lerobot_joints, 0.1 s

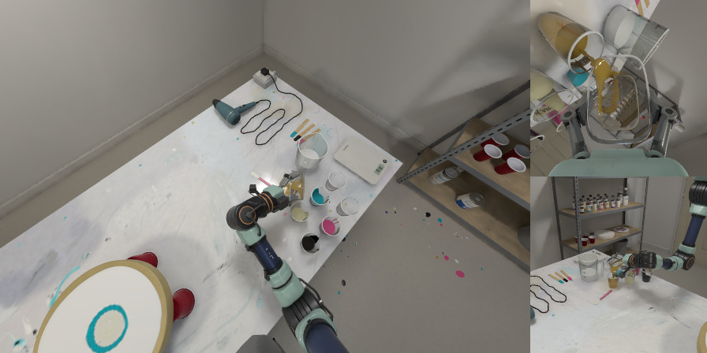R joints 9 4 108 -67 -98 127, 322 -266 157, -13 -90 -41, 50 -42 76, 80. Torso joints 427. Base. Head -44 67. Camera 242 -41 746, 28 -27 -92, -70 -72 0
{"j1.pos": 9.2, "j2.pos": 3.6, "j3.pos": 107.7, "j4.pos": -66.6, "j5.pos": -97.5, "j6.pos": 126.6, "grip.pos": 84, "t1.pos": 427.4, "forward.pos": 0.0, "left.pos": 0.0, "turn_left.pos": 0.0, "pan.pos": -44.0, "tilt.pos": 66.9}

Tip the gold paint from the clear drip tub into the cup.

{"j1.pos": 7.8, "j2.pos": 4.3, "j3.pos": 104.6, "j4.pos": -69.9, "j5.pos": -98.0, "j6.pos": 126.3, "grip.pos": 81, "t1.pos": 427.4, "forward.pos": -0.1, "left.pos": 0.2, "turn_left.pos": 0.0, "pan.pos": -44.1, "tilt.pos": 66.9}
